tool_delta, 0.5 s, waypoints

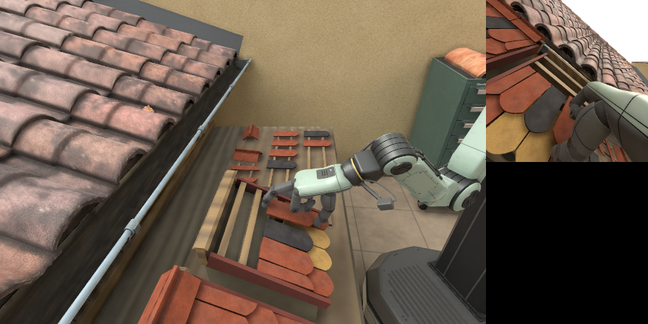R 93 499 477, -30 95 8, -94 -31 14, 73, tips 18 6 148, 27 50 76, 5 145 146, -13 45 71. Base. Camera 1468, -6 55 83, 99 10 0

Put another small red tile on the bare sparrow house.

R502499509501500501485t499505500i500500500m499495501r500500500 B500500500
